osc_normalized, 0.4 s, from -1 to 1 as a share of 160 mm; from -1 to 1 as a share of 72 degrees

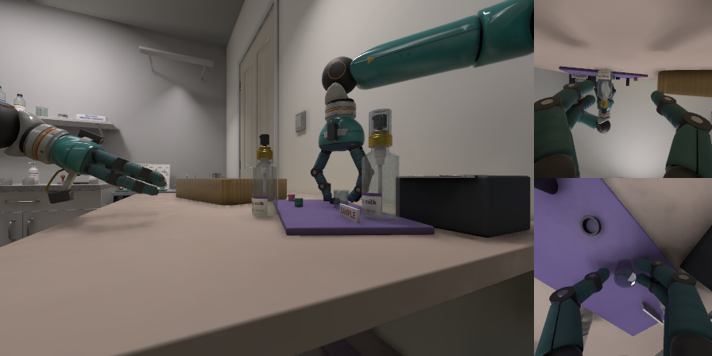R 503 -359 892, 0 0 -100, -91 -41 0, 37, tips 0 -27 146, 12 27 147, -12 26 146. L 617 -22 914, -8 -92 -37, 100 -8 0, 80, tips 0 49 145, 12 -48 147, -12 -48 147. Base. Head -25 0. Camera 170 -38 922, 90 -43 0, -43 -90 0

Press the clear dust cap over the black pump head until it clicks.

[-0.001, -0.003, -0.006, 0.000, 0.000, -0.003, 0.56, 0.000, 0.029, 0.005, 0.000, -0.034, 0.000, 0.000, -0.026, 0.000, 0.000, 0.000, 0.000, 0.000, 0.000, 0.000, -0.26, 0.000, 0.000, 0.000, 0.000, 0.000, 0.000, 0.000, 0.000, 0.000, 0.000, 0.000, 0.000, 0.000, 0.000]
